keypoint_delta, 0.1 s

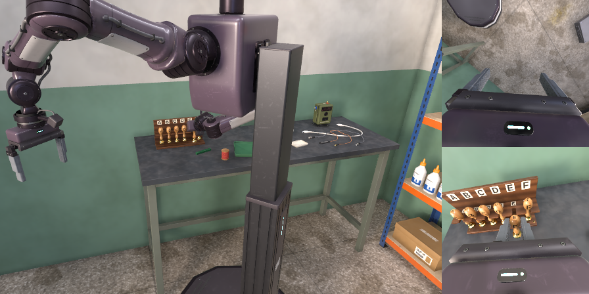R -121 576 1458, -27 52 81, 96 6 28, 23. L -469 402 728, 0 100 0, -47 0 -88, 110. Base. Camera 684, 1 42 91, 100 -2 0

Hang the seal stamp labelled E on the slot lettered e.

R497503499522501506478496494 L500500500501500500501500500 B500500500
